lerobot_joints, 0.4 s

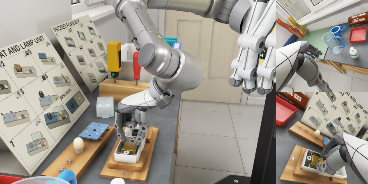R joints 96 29 -96 87 -108 98 -43, 612 -72 61, 3 -5 -100, 49 -87 6, 10, tips 16 33 134, 17 69 135, 7 48 74, -11 44 67. L joints 63 54 -18 120 63 -115 55, 618 270 339, 0 0 -100, -100 0 0, 104, tips 9 10 133, 25 -112 135, 6 -113 135, -11 -113 131. Torso joints 581. Base. Camera 947 449 443, -52 -76 -38, -82 57 0
{"right_j1.pos": 95.9, "right_j2.pos": 29.4, "right_j3.pos": -96.0, "right_j4.pos": 86.7, "right_j5.pos": -107.6, "right_j6.pos": 98.5, "right_j7.pos": -43.1, "right_grip.pos": 9, "right_thumb_x.pos": 15.6, "right_thumb_y.pos": 32.8, "right_thumb_z.pos": 134.4, "right_index_x.pos": 16.6, "right_index_y.pos": 69.3, "right_index_z.pos": 135.5, "right_middle_x.pos": 7.0, "right_middle_y.pos": 47.9, "right_middle_z.pos": 74.4, "right_ring_x.pos": -10.6, "right_ring_y.pos": 44.3, "right_ring_z.pos": 66.9, "left_j1.pos": 62.6, "left_j2.pos": 53.5, "left_j3.pos": -17.8, "left_j4.pos": 120.4, "left_j5.pos": 62.7, "left_j6.pos": -115.5, "left_j7.pos": 54.9, "left_grip.pos": 100, "left_thumb_x.pos": 8.8, "left_thumb_y.pos": 9.9, "left_thumb_z.pos": 133.1, "left_index_x.pos": 24.9, "left_index_y.pos": -112.5, "left_index_z.pos": 134.8, "left_middle_x.pos": 6.5, "left_middle_y.pos": -112.6, "left_middle_z.pos": 135.3, "left_ring_x.pos": -11.4, "left_ring_y.pos": -113.3, "left_ring_z.pos": 131.3, "t1.pos": 580.7, "forward.pos": 0.0, "left.pos": 0.0, "turn_left.pos": 0.0}

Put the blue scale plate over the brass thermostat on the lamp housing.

{"right_j1.pos": 96.3, "right_j2.pos": 29.6, "right_j3.pos": -95.8, "right_j4.pos": 86.8, "right_j5.pos": -107.3, "right_j6.pos": 98.7, "right_j7.pos": -43.3, "right_grip.pos": 9, "right_thumb_x.pos": 15.5, "right_thumb_y.pos": 33.0, "right_thumb_z.pos": 134.0, "right_index_x.pos": 15.8, "right_index_y.pos": 69.1, "right_index_z.pos": 135.4, "right_middle_x.pos": 7.0, "right_middle_y.pos": 47.8, "right_middle_z.pos": 77.0, "right_ring_x.pos": -10.5, "right_ring_y.pos": 43.4, "right_ring_z.pos": 71.0, "left_j1.pos": 62.6, "left_j2.pos": 53.5, "left_j3.pos": -17.8, "left_j4.pos": 120.4, "left_j5.pos": 62.7, "left_j6.pos": -115.5, "left_j7.pos": 54.9, "left_grip.pos": 100, "left_thumb_x.pos": 8.8, "left_thumb_y.pos": 9.9, "left_thumb_z.pos": 133.1, "left_index_x.pos": 24.9, "left_index_y.pos": -112.5, "left_index_z.pos": 134.8, "left_middle_x.pos": 6.5, "left_middle_y.pos": -112.6, "left_middle_z.pos": 135.3, "left_ring_x.pos": -11.4, "left_ring_y.pos": -113.3, "left_ring_z.pos": 131.3, "t1.pos": 580.7, "forward.pos": 0.0, "left.pos": 0.0, "turn_left.pos": 0.0}
